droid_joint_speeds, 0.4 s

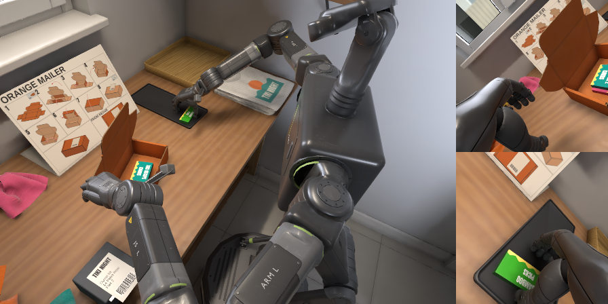R joints 85 68 -114 102 40 -41 68, 479 -381 20, 0 -4 -100, 100 -9 0, 70, tips 15 5 124, 21 91 126, 4 89 125, -13 90 122, -28 93 108. L joints 97 67 -101 121 54 -42 46, 482 214 201, 22 -10 -97, -88 40 -24, 62, tips 15 -8 124, 21 -85 125, 4 -86 125, -12 -86 122, -26 -83 111. Torso joints 346. Base. Camera 166 574 856, 8 -68 -73, -97 -22 10

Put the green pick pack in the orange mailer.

[0.00, 0.00, 0.00, 0.00, 0.00, 0.00, 0.00, 0.41, -0.001, 0.015, 0.000, 0.000, -0.007, 0.000, 0.000, -0.016, 0.000, 0.000, -0.015, 0.000, 0.000, -0.024, 0.002, 0.00, 0.00, 0.00, 0.00, 0.00, 0.00, 0.00, 0.35, 0.000, 0.000, 0.000, 0.000, 0.000, 0.000, 0.000, 0.000, 0.000, 0.000, 0.000, 0.000, -0.001, -0.005, -0.002, 0.000, 0.000, 0.000, 0.000]
